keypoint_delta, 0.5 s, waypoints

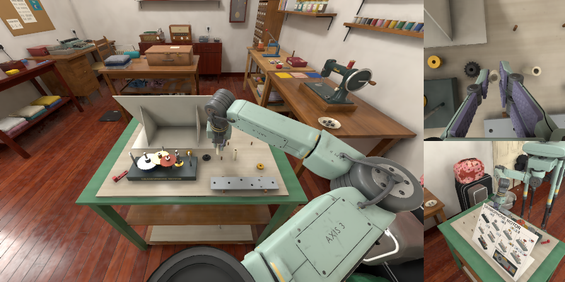R 28 441 469, 2 94 35, 100 1 -7, 15. Camera 1316, 0 67 74, 100 0 0

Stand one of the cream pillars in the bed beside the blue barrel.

R323432483470501480457502506
